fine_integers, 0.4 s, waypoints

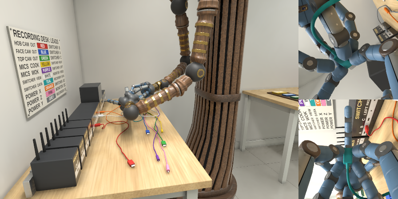R 484 22 168, 86 48 -15, -44 58 -69, 29, tips 0 -24 178, 24 0 178, 0 24 178, -24 0 178. L 507 20 166, 1 -100 7, -14 -7 -99, 12, tips 0 16 162, 126 0 173, -1 -15 162, -129 0 171. Base. Camera 535 1170 436, -14 -96 -25, -99 15 -3
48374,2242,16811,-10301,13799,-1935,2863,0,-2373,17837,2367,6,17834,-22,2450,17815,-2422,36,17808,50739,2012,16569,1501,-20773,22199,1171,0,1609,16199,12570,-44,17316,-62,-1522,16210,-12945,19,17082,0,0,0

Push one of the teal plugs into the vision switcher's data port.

48312,2113,16873,-10296,13809,-1929,1431,0,-1446,17915,1519,6,17901,-22,1532,17916,-1528,36,17910,50741,2007,16572,1505,-20778,22197,0,0,1016,15810,12946,-49,17058,-158,-621,15609,-12997,6,17036,-1,4,0
